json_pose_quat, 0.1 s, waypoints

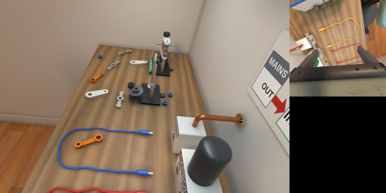R 135 -415 309, 0 0 -100, 0 100 0, 110. Base. Camera 233 -454 493, 75 15 -64, 28 -95 10
{"arm": {"position": [0.135, -0.415, 0.309], "rotation": [0.001, 0.000, 1.000, 0.001], "gripper": 0.110}, "base": [0.000, 0.000, 0.000]}

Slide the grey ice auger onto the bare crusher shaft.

{"arm": {"rotation": [0.000, 0.000, 1.000, 0.000]}, "base": [0.078, 0.020, -0.176]}
